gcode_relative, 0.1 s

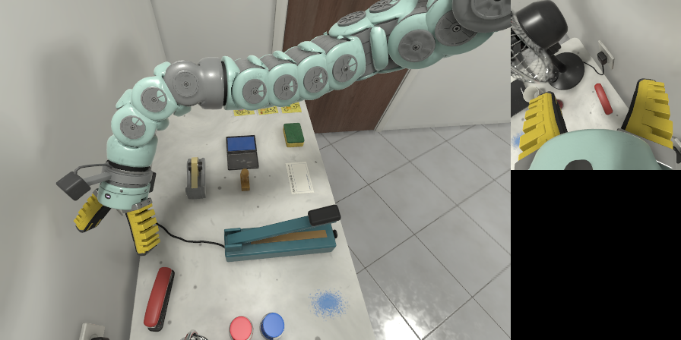R 501 476 368, -23 67 -71, 94 33 0, 77. Camera 241 464 797, 33 -45 -83, -78 -63 3

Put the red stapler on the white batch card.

G91 G1 X0.1 Y0.3 Z-8.4 A0.0 B0.0 C0.0 S75.9
